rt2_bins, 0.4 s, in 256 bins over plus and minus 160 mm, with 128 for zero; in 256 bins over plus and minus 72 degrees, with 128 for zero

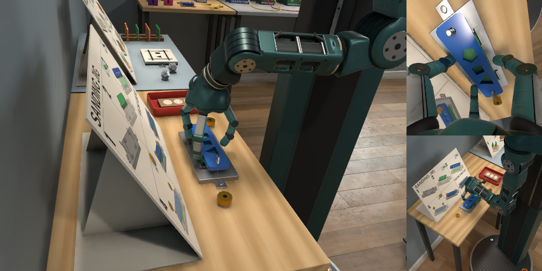R 44 -323 39, 0 0 -100, 73 69 0, 81, tips 0 -49 152, 42 24 152, -42 24 152. Base. Camera 673 -388 432, -86 8 -51, 5 100 9

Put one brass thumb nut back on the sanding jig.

0 147 132 163 128 128 133 157 128 139 128 119 122 128 137 123 128 128 128 128
